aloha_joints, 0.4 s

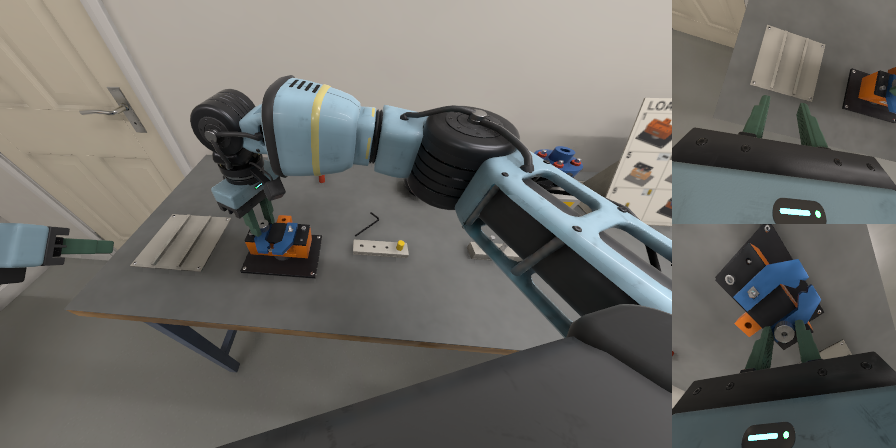R joints 122 -1 -90 67 -85 92 -160, 540 54 104, -1 1 -100, -73 68 1, 31. L joints 144 76 -109 129 -104 64 42, 498 313 160, 57 -15 -81, -26 -97 -1, 38. Torso joints 401. Base. Head -14 47. Camera 193 -19 445, 66 -16 -73, -24 -97 0
[2.515, 1.318, -1.897, 2.245, -1.812, 1.116, 0.736, 0.35, 2.125, -0.010, -1.569, 1.165, -1.489, 1.601, -2.790, 0.28, 0.401, 0.000, 0.000, 0.000, -0.240, 0.820]

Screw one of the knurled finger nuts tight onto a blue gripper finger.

[2.514, 1.318, -1.897, 2.245, -1.812, 1.116, 0.736, 0.35, 2.126, -0.010, -1.568, 1.166, -1.488, 1.602, -2.787, 0.00, 0.401, 0.000, 0.000, 0.000, -0.239, 0.819]
